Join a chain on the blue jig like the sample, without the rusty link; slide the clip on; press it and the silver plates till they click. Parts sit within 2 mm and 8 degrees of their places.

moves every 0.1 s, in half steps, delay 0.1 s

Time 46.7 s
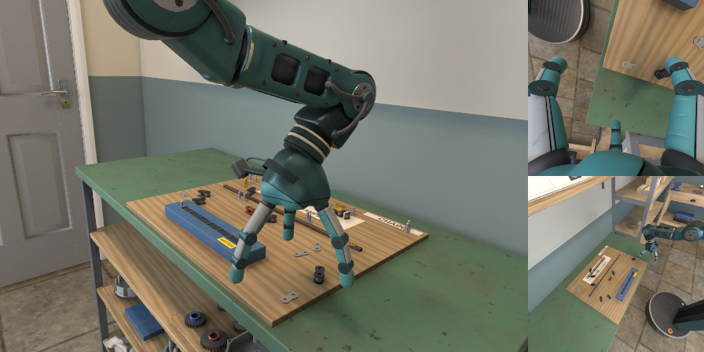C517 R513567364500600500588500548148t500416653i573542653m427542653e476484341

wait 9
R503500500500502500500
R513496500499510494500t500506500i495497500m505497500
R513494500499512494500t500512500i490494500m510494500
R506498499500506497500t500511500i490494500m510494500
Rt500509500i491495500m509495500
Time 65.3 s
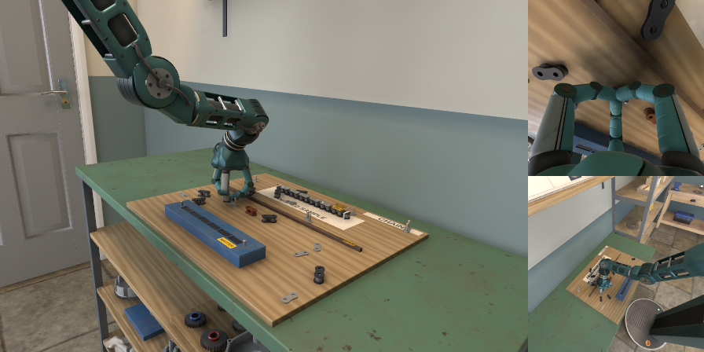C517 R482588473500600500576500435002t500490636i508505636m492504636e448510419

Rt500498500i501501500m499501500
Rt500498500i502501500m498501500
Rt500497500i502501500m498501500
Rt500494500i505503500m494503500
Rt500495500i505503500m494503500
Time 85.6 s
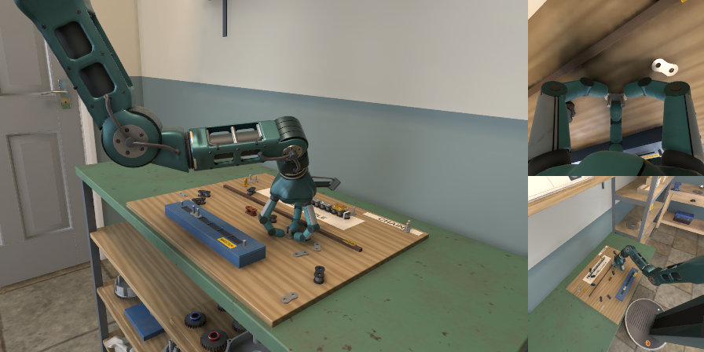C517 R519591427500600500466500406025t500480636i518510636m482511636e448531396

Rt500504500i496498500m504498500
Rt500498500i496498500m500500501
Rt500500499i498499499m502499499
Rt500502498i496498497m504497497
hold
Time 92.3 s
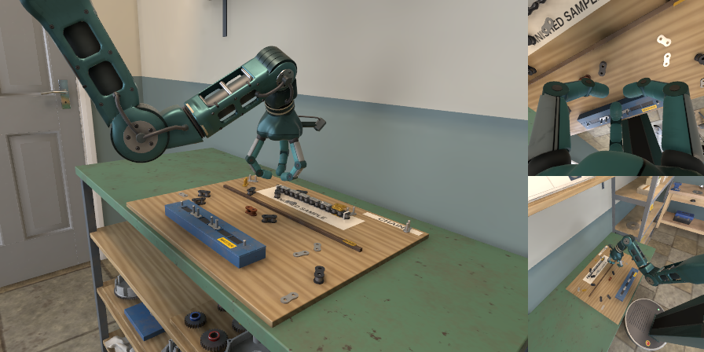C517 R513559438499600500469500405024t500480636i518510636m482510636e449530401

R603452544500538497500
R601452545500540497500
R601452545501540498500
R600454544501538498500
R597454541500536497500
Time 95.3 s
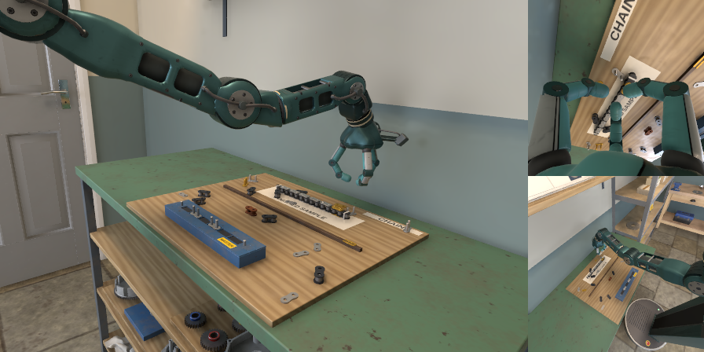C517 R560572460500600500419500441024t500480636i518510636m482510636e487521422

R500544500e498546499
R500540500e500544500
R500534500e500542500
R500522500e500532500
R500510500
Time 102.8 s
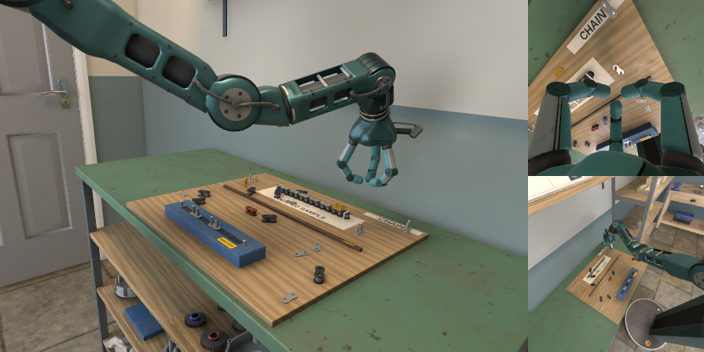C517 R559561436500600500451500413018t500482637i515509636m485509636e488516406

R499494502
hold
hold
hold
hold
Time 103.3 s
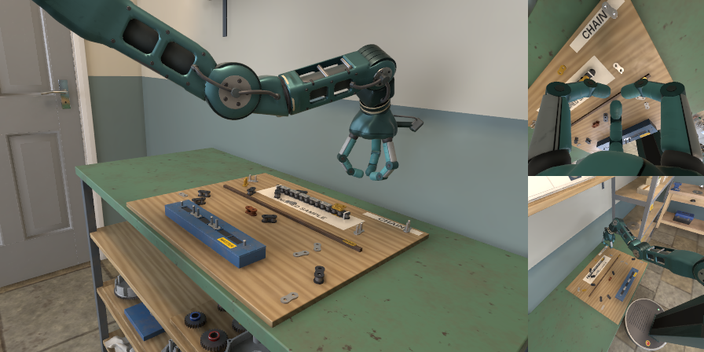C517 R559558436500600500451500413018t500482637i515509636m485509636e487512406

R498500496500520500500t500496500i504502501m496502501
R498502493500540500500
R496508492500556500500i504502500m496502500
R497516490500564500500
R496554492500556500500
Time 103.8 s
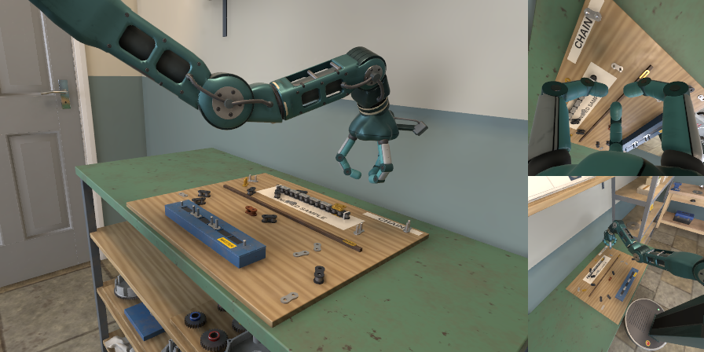C517 R559560434500600500421500438027t500478637i519511636m481511636e483518407

R498588496498540499500
R500594497498524499500
R500578497500510500500
R498556499500504500500
R500534500
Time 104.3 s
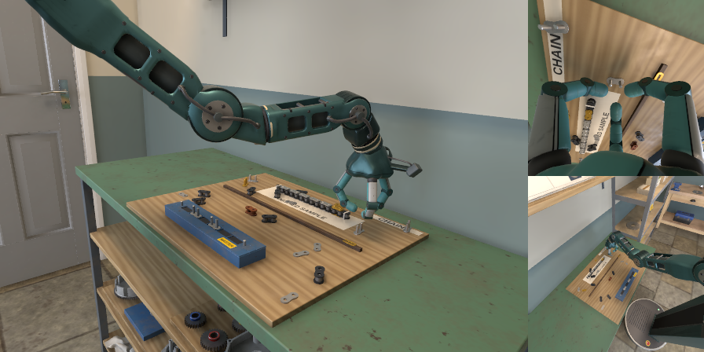C517 R559580433499600500410499456027t500478637i519511636m481511636e480522407

R500516500
hold
hold
hold
R500512500
R500526500
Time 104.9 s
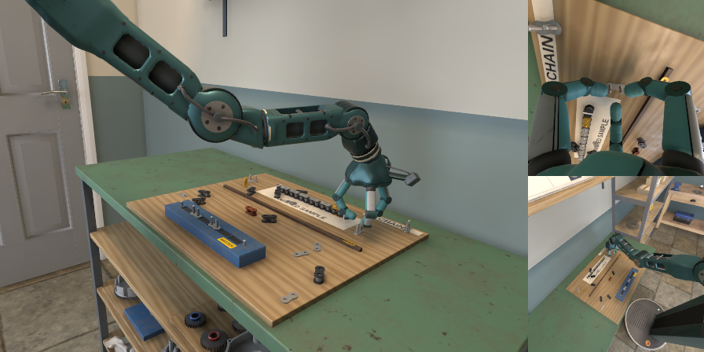C517 R559583433500600500410500457027t500478637i519511636m481511636e479522407

R500528500
R500524500
R500520500
R500514500
R500506500
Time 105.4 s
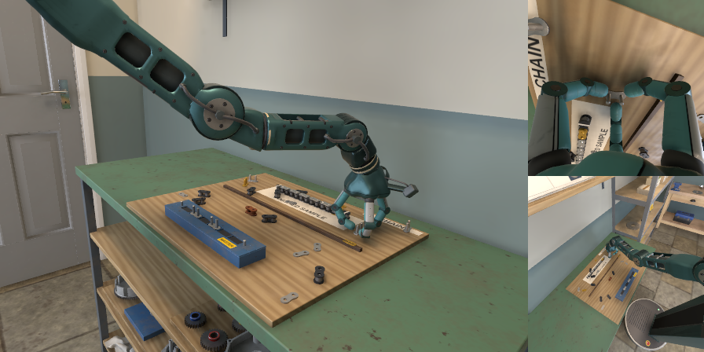C517 R559590433500600500410500456027t500478637i519511636m481511636e480521407

Rt500499500
Rt500504500i498499500m502499500
Rt500506500i496498500m504498500
Rt500505500
Rt500504500i496498500m504498500
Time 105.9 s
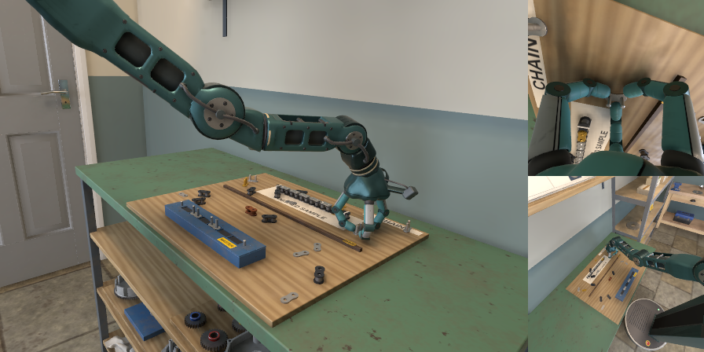C517 R559591433500600500410500456021t500483636i517510636m483510636e480521408

Rt500501500i496498500m500500501
Rt500498500i496498500
Rt500500499i498499499m503499499
Rt500502498i496498497m505497497
hold
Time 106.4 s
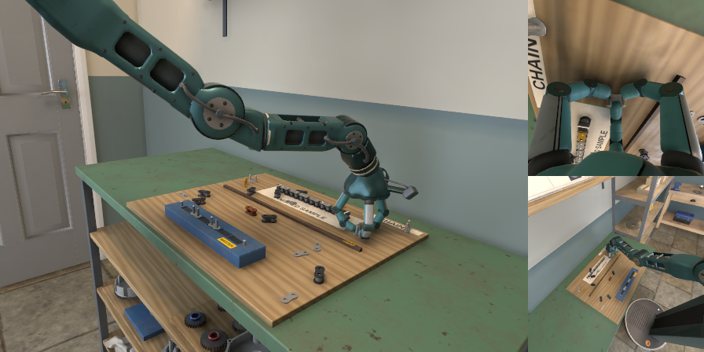C517 R559590433500600500410500457019t500483636i514508637m483510637e480521407

hold
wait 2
R499492502
R499478502
R494450501500498500500
R480430503500494500500
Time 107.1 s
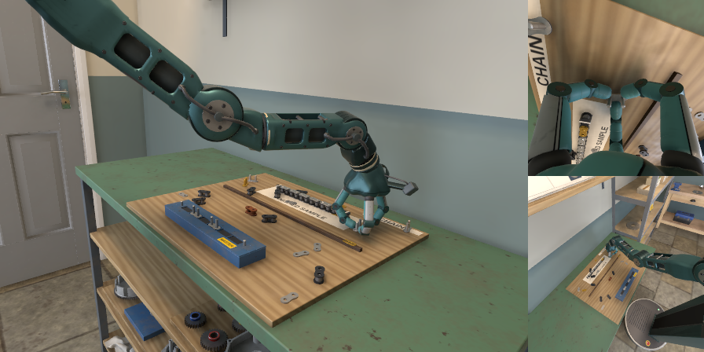C517 R558587433500600500410500456018t500484636i514508636m483510637e480522407

R444442507500482500500
R406468514500472500500
R384488517500464500500
R374496517499460502500
R369500516499456502500
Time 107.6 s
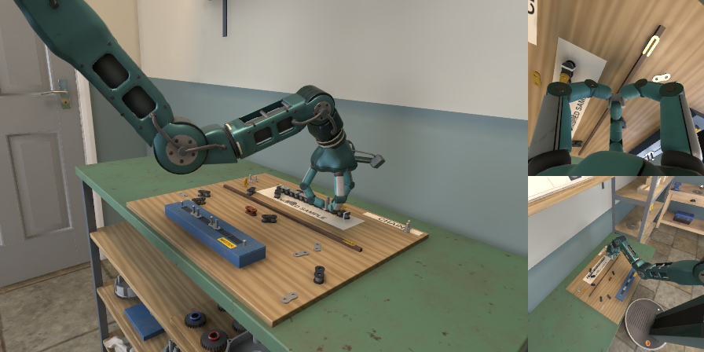C517 R537576436501600500422501437018t500484636i514508636m483510637e465536405

R370502519500454503500
R370502519499452504500
R370502519499452504500m506497496
R370502519500450503500
R368502517499446502500
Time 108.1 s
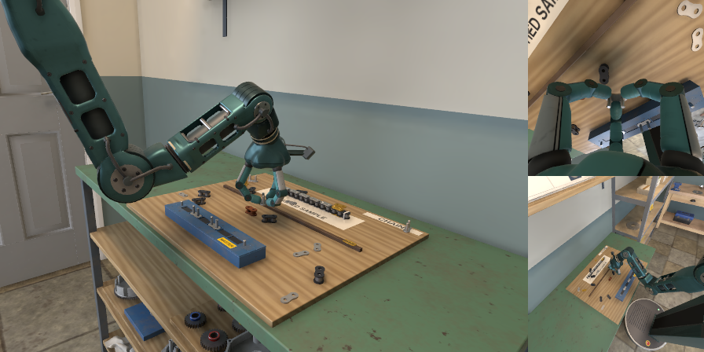C517 R501576440501600500456500410018t500484636i514508636m483510637e442548400

R370502519499442502500
R373500518500440503500
R385500515500444503500i497499498
R405502513500450503500i497499498
R434504510500464503500i497499498
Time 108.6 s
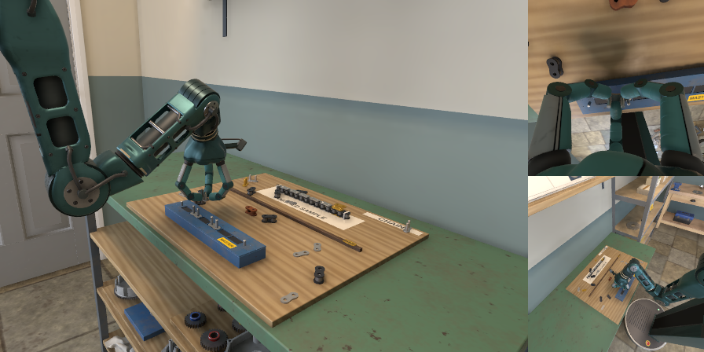C517 R468576444502600500507500400018t500484636i514508636m483510637e423552394

R461506508500478503500i497499498
R480504503500488503500i497499498
Ri497499498
Ri497499498
hold
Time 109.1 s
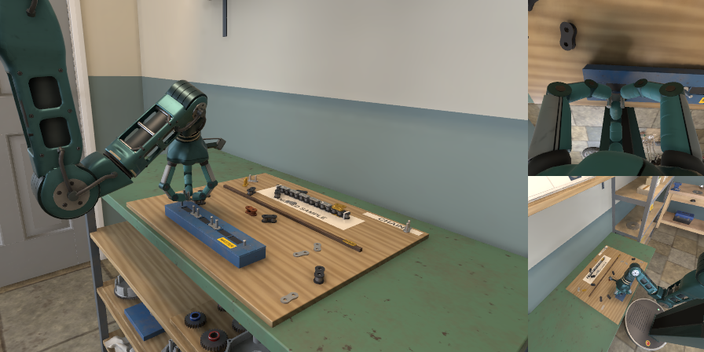C517 R460577445501600500522500403018t500484636i514508636m483510637e419553392

hold
R502508501
R502518501500502500500
R500524500
R500524500
R500520500
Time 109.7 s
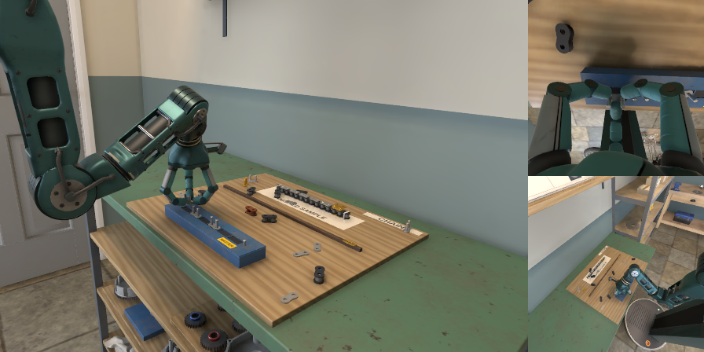C517 R460580445500600500521500402018t500484636i514508636m483510637e418553391

R500514500
hold
R500502500i497499498m505497496
Rt500501500i499500500m502499499
Rt500499500i501500500m500500501
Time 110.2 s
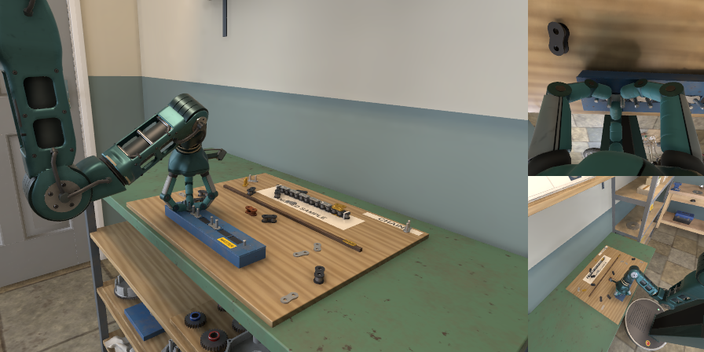C517 R460584445500600500521500402018t500484636i514508636m483510636e417553390

Ri501501500m499501501
Rt500498500i502501500m498501501
Rt500497500i502501500m497502501
Ri502501500
Rm497502501
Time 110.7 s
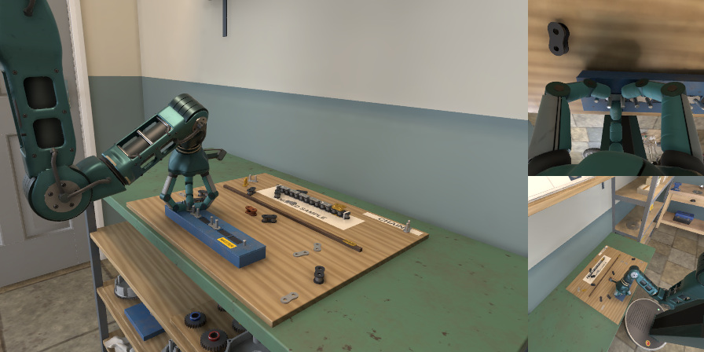C517 R460584445500600500521500402022t500481636i516509636m483510636e417553390

Rm497502501
hold
hold
R497498500500506500500m498501501
R496498499500508500500
R492498501500506500500
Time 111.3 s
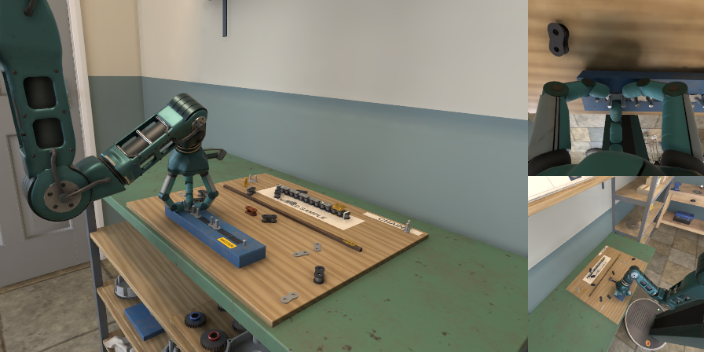C517 R460583445500600500518500402025t500480636i517510636m480512637e417553389

R489498501i501500500m502499500
R497500498
R505500491
R509500489t500499500
R509500492
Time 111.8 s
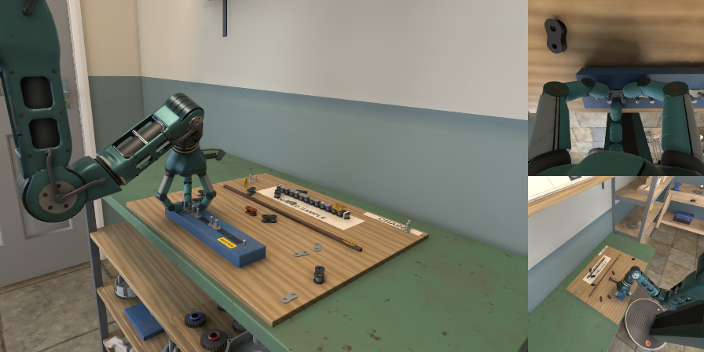C517 R460583443500600500517500401025t500480636i518510636m481511637e416553388

R507500500
R501500508
R498500509
hold
hold
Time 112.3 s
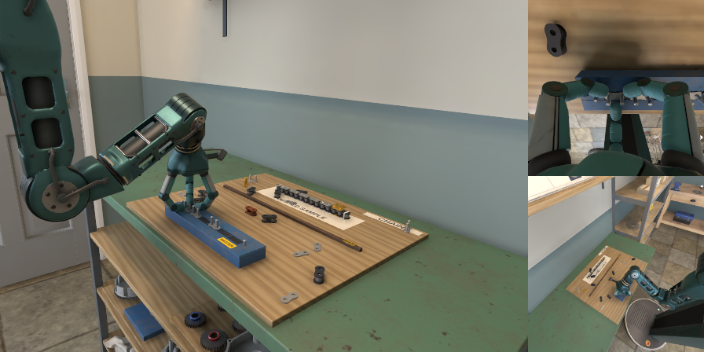C517 R460583444500600500517500401025t500479636i518510636m481511637e416553389

hold
R500476500
R502456504t500499500i502501500m499500499
R512466527500504500500
R527484554500508500500
R539496583500512500500
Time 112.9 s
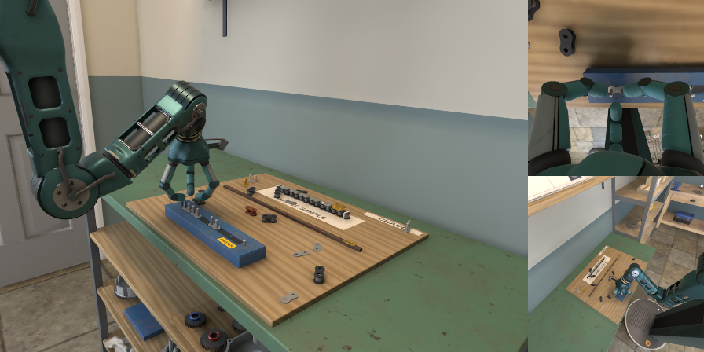C517 R461577447500600500516500401027t500478636i519511636m481511636e420553393

R551502605500516500500
R555502613500518500500
R554500614501520498500
R554498614503520500500
R554498614503522500500
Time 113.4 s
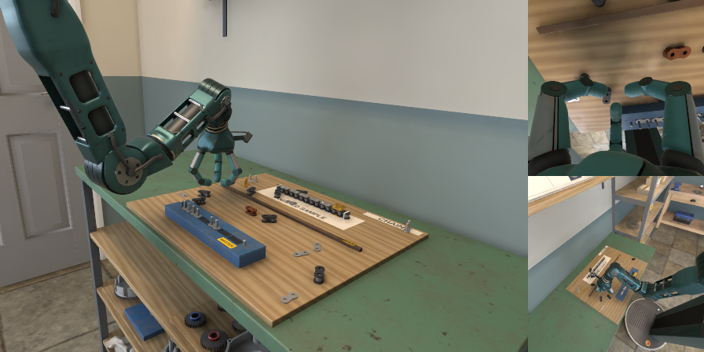C517 R475577477500600499499499400028t500478636i520511636m481511636e438545416

R555500613501522498500
R555500613501522498500
R553500611504522498500
R549502603504522498500
R541510584502518497500
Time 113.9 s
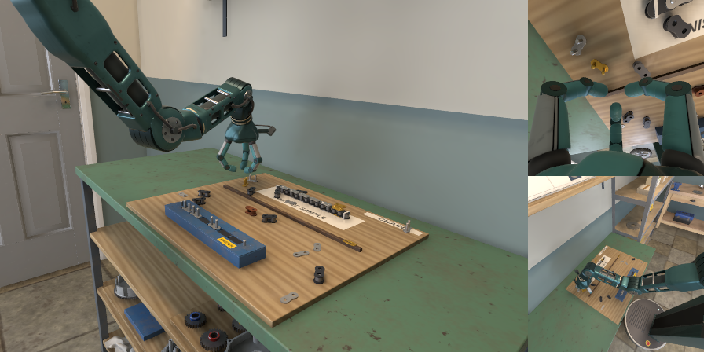C517 R488577505499600499480499402028t500478636i520511636m481511636e448531435

R531520564502514497500
R519528537
R509528515501504498500
R504520501
R501508498
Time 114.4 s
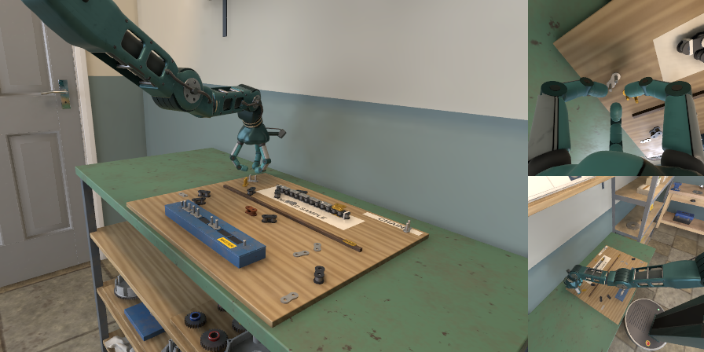C517 R495582520500600499470499405028t500478636i520511636m481511636e455515449

hold
hold
R502514501501498498500
R500528503
R499530502502498501500
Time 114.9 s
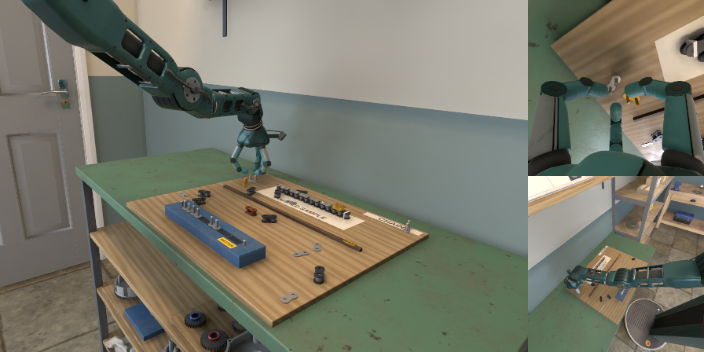C517 R495584520501600500470500405028t500478636i520511636m481511636e455515449

R500526500
R501520498
R500512500
R500506500
R500502500
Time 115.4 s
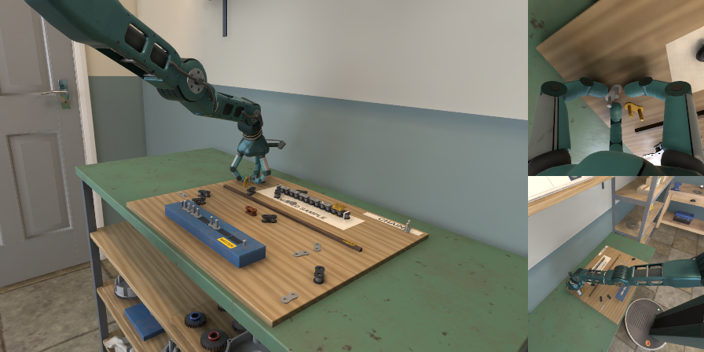C517 R495591521500600500471500404028t500478636i519511636m481511636e456509452

Rm500500501
hold
Rt500503501i498499501m502499501
Rt500505500i496498500m504498500
Ri496498500
Rt500504500i496498500m504498500
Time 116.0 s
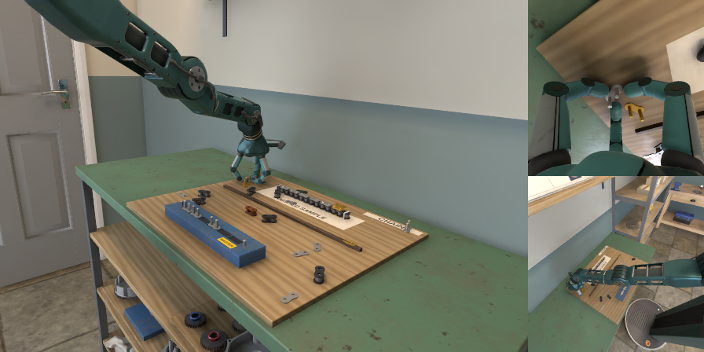C517 R495591520500600500471500404022t500481636i517510636m483510636e457509452

Rt500503500i496498500m504498500
Rt500500499i499499499m502499499
Rt500502498i496498497m504498497
hold
Rt500504498i495497497m505497497
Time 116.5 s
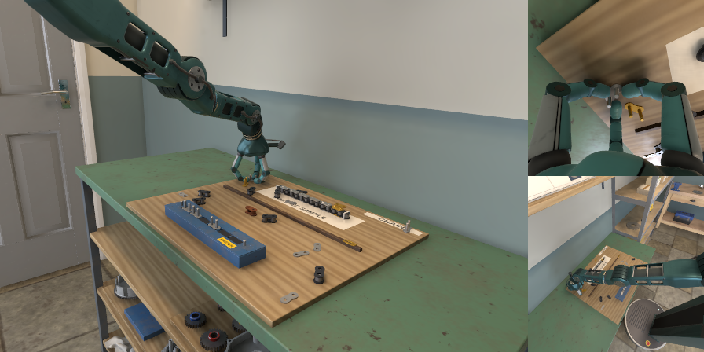C517 R495591520500600500471500404019t500482636i516509636m485509636e457509452

hold
Rm504497498
hold
hold
R500492500
R500480500
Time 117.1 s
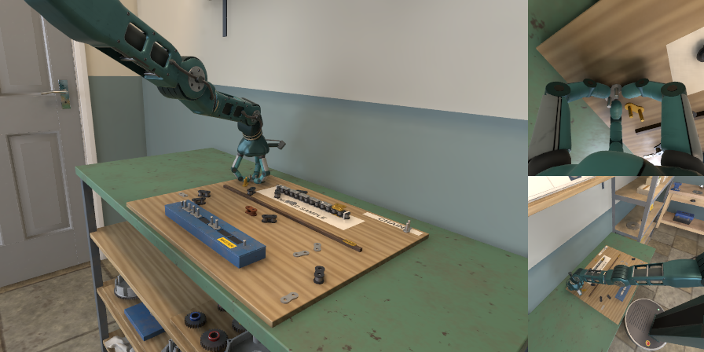C517 R495590520500600500471500404019t500482636i516509636m485509636e457509452

R500458497
R499438489
R495446464500502500500
R492466436
R489480416497504500500i497498498
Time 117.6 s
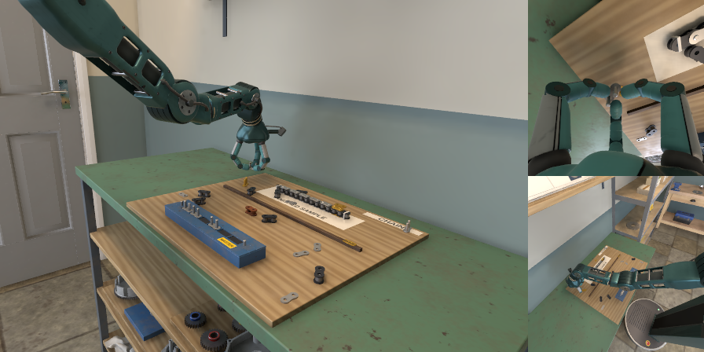C517 R494579515500600501470501405018t500481637i515508636m485508636e453521445

R488488397499508502500
R486498383499508502500
R485502375497510500500
R485502375497510500500i498497499m503497498
R485502375499512502500i498497499m503497498
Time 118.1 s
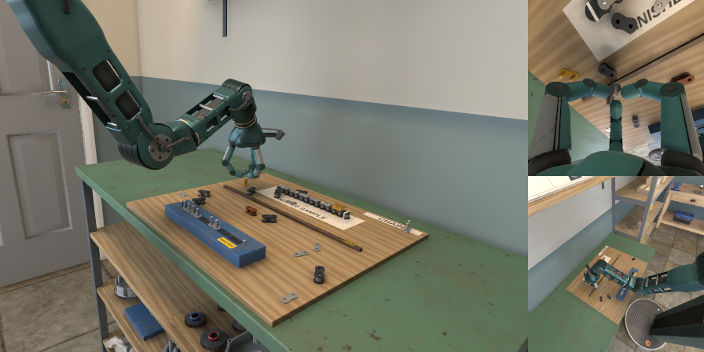C517 R491576485501600501463501407018t500481637i515508636m485508636e445540423

R485502375499514502500i498497499m503497498
R484502377499516502500i498497499m503497498
R485502375497518500500i498497499m502497498
R485502375496522502500i498497499m502497498
R485502375499524502500i498497498m502497498
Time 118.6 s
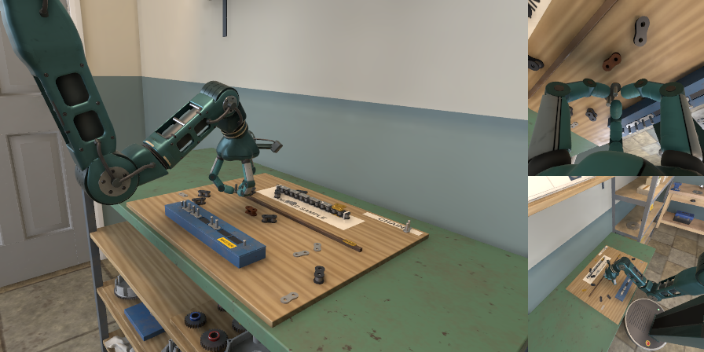C517 R487576451501600501449501414018t500481637i515508636m485508636e433550402

R485502378499526502500t500505496i499497498m502497498
R486502383497528500500i499497498m502497498
R490502399497528500500i499497498m502497498
R489502419497524500500i499497499m502497498
R494504445497516500500i499497499m502497498
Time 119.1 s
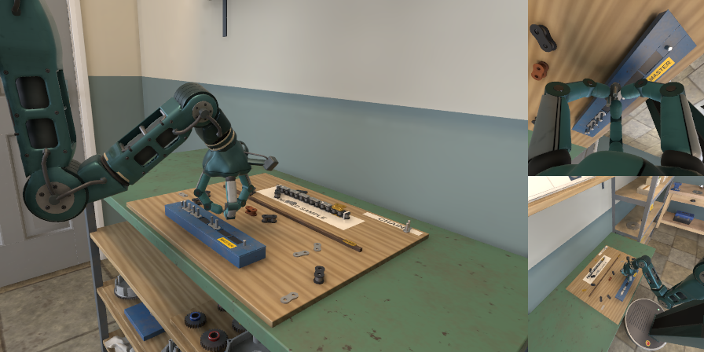C517 R483576418500600501428501430018t500481637i515508636m485508636e416553389

R499506469497510500500i499497499m502496498
R500504487i499497499m502496498
Ri499497499m502496499
Ri499497499m502496499
Ri499497499m502496498
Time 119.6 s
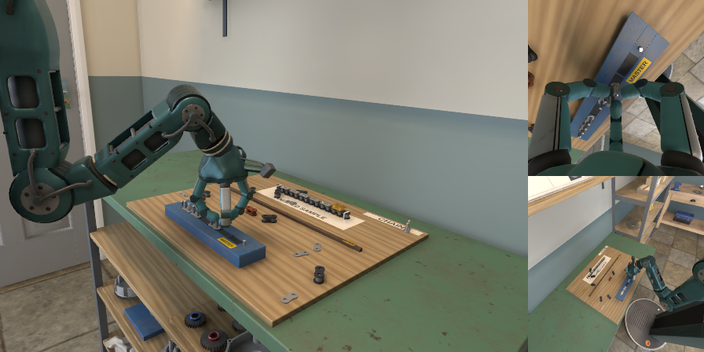C517 R483577414500600500425500434018t500481637i515508636m485508637e414553388

R500504500i499497499m502496498
R498512499500502500500i499497499m502496498
R497518498500504500500i499497499m501496498
R498522499500504500500i499497499m501496498
R500524500i499497499m502496498
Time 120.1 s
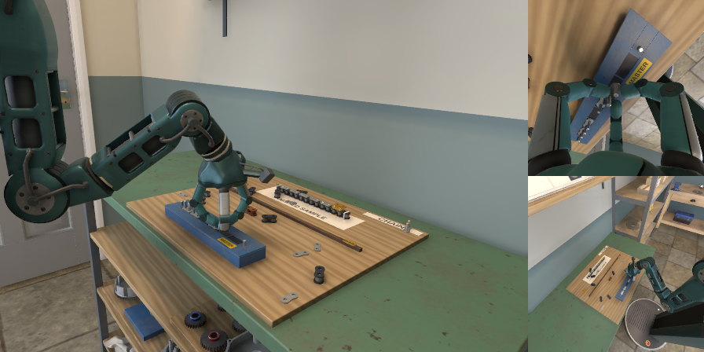C517 R483580414500600500424500435018t500481637i515508636m485508637e413553388

R499518502i499497499m502496498
R499512502i499497499m502496498
R500506500i499497499m502496498
Rt500504498i499498499m501497499
Rt500501500i500499500m500499500
Rt500499500i501500500m499500500
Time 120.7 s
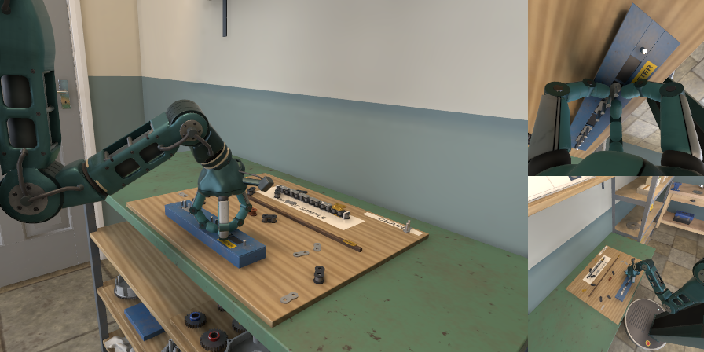C517 R482583414500600500424500435018t500481637i515508637m485508637e410553387

Rt500498500i502501500m499501500
Rt500497500m498501500
Ri503502500m497502500
Rt500497501
hold
Rm498501501
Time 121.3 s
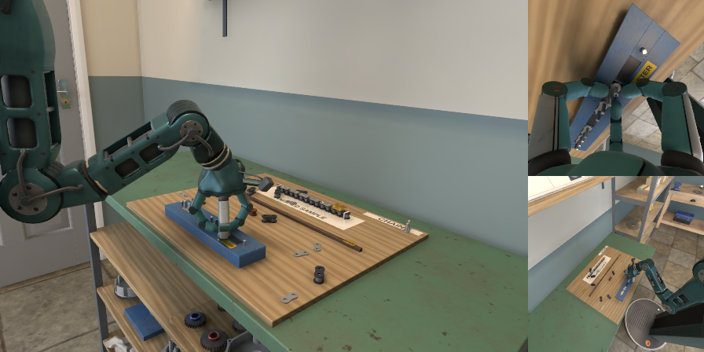C517 R482584414500600500424500435024t500479636i517510636m483510636e410553387

hold
Rt500498501
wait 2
R504500501
R507498500
R510498497t500499501
R511500496t500501500
R503500500t500502500
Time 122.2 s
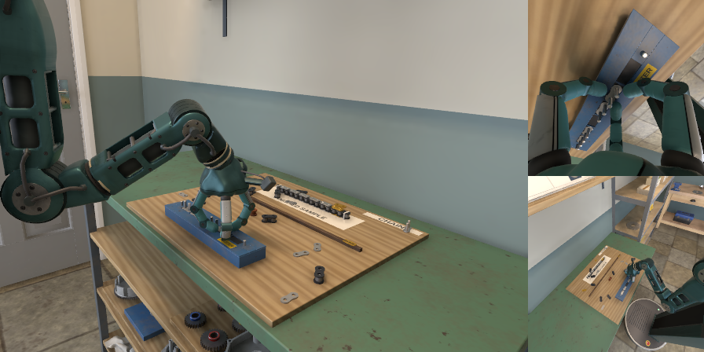C517 R484583414500600500424500435027t500477637i518510636m481511637e412553388

R493500502m502499499
R493500502
hold
Rt500501499
hold
R500496500
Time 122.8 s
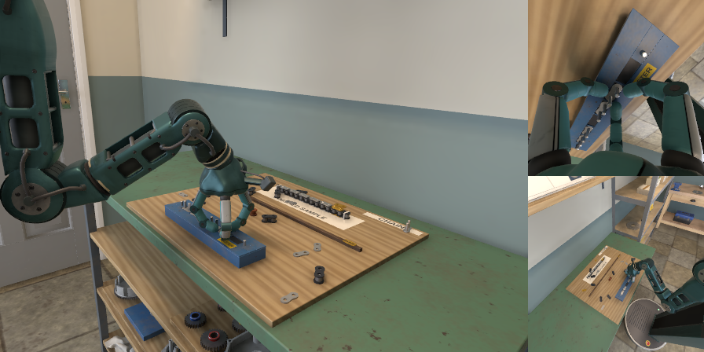C517 R483583414500600500424500435025t500479636i518510636m482510636e411553388

R500478500
R501460506500498500500t500499500i502501500m499501500
R502466530500486500500
R505482559500472500500
R506496590500456500500t500499500
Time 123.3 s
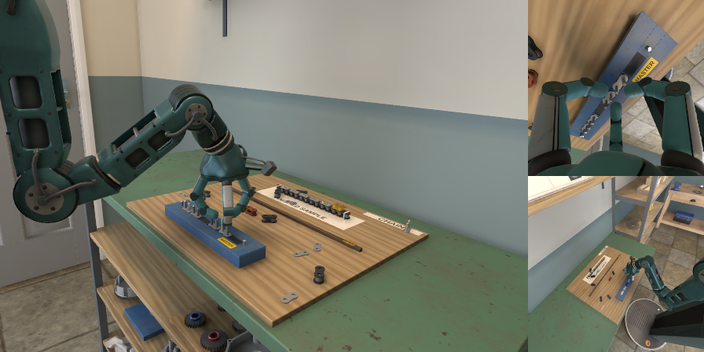C517 R484576420501600500431500428027t500478636i519511636m481511637e418553389

R508502614502446501500
R511502624502446501500
R511500627502448501500
R509500626502452501500
R508500624503456500500
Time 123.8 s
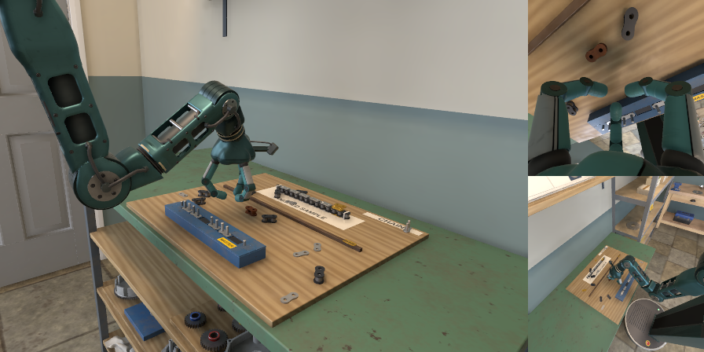C517 R485577450500600499469499405028t500478636i520511636m481511637e431551399

R508500624503458500500
R509500626503460500500
R509498626503462500500
R511498627503462500500
R509500626503464500500
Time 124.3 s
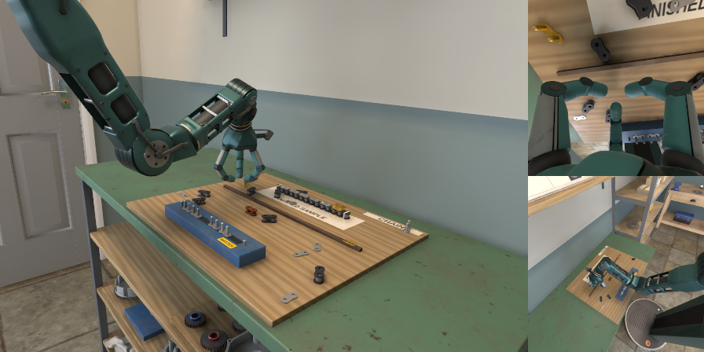C517 R487577488500600499511499401028t500478636i520511636m481511637e447539424

R510502619503468500500
R509510600503476500500
R507522573503482500500
R504528541503490500500
R503528515503496500500
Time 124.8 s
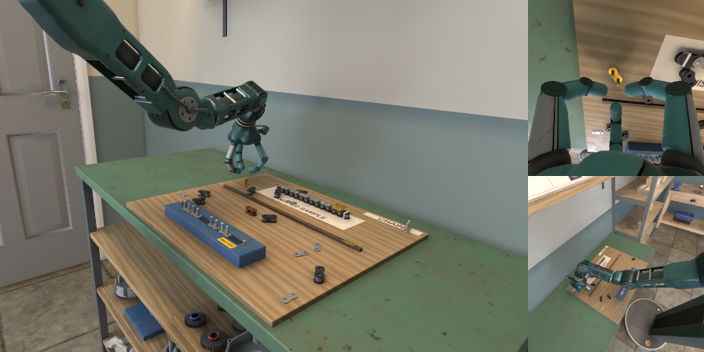C517 R488580511500600499532499405028t500478636i520511636m481511637e454524440

R503518502
hold
hold
hold
hold
R501514498
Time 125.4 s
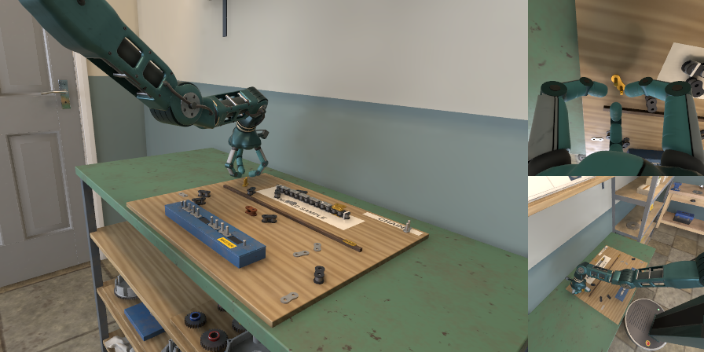C517 R489583512500600500532500405028t500478636i520511636m481511637e455522442

R501526498
R500530500
R502526501
R500520500
R500514500
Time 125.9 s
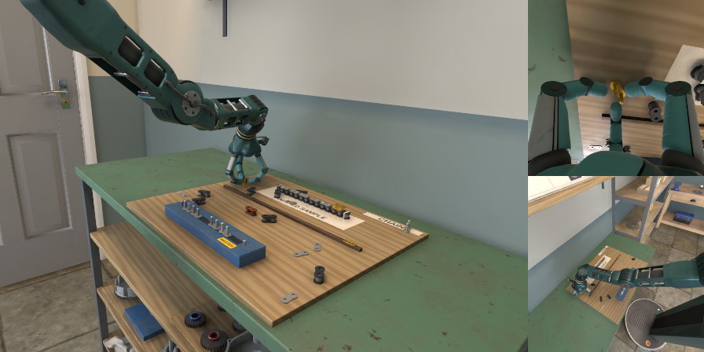C517 R489589512500600500532500405028t500478636i520511636m481511637e456521443

R500508500
hold
hold
Rt500503500i498499500m502499500
Rt500505500i496498500m504498500
hold
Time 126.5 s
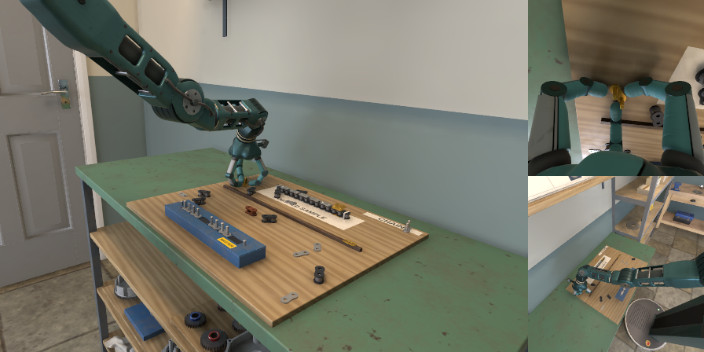C517 R489591512500600500532500405027t500478636i519511636m481511636e456520443

Rt500504500i496498500m504498500
Rt500503501i496498501m504498501
Rt500499500i500500501m500500501
Rt500500499i497498498m503499498
Rt500502497i496497496m504498496
